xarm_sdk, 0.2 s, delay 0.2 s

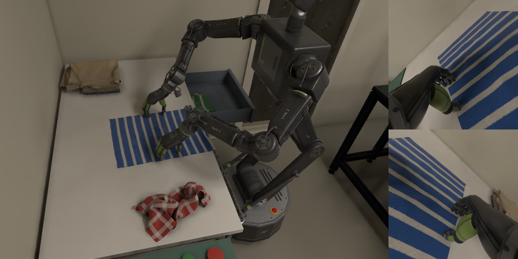R 558 -161 816, 2 0 -100, 100 0 2, 54, tips 14 12 125, 21 81 125, 4 81 125, -13 82 122, -28 84 110. L 549 114 815, 2 0 -100, -100 5 -2, 54, tips 14 -12 124, 21 -81 125, 4 -81 125, -13 -81 122, -28 -84 110. Base. Camera 749 996 1759, -25 -71 -66, -96 27 6
right.set_servo_cartesian([558.3, -160.6, 815.7, 178.9, -0.1, 90.1])
right.set_gripper_position(477)
right.move_thumb(14.3, 12.2, 124.6)
right.move_index(21.0, 80.7, 124.9)
right.move_middle(3.7, 81.4, 124.9)
right.move_ring(-12.8, 81.6, 121.7)
right.move_little(-27.9, 84.2, 109.6)
left.set_servo_cartesian([548.7, 114.2, 815.2, -178.9, 0.0, -93.1])
left.set_gripper_position(478)
left.move_thumb(14.2, -12.3, 124.2)
left.move_index(21.2, -81.3, 125.1)
left.move_middle(3.9, -81.3, 125.3)
left.move_ring(-12.8, -81.3, 121.7)
left.move_little(-28.0, -84.1, 109.5)
base.move(0.0, 0.0, 0.0)

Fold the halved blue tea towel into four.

right.set_servo_cartesian([557.3, -160.5, 812.6, 178.7, 0.0, 90.1])
right.set_gripper_position(367)
right.move_thumb(15.4, 19.9, 123.8)
right.move_index(21.0, 75.7, 125.0)
right.move_middle(3.7, 78.0, 125.0)
right.move_ring(-12.7, 75.8, 121.7)
right.move_little(-27.9, 78.8, 109.6)
left.set_servo_cartesian([548.3, 114.1, 811.0, -178.8, 0.0, -93.1])
left.set_gripper_position(173)
left.move_thumb(16.4, -38.0, 119.9)
left.move_index(20.2, -67.0, 123.5)
left.move_middle(3.9, -72.5, 123.9)
left.move_ring(-12.8, -73.9, 121.7)
left.move_little(-27.0, -76.1, 109.5)
base.move(0.0, 0.1, 0.0)
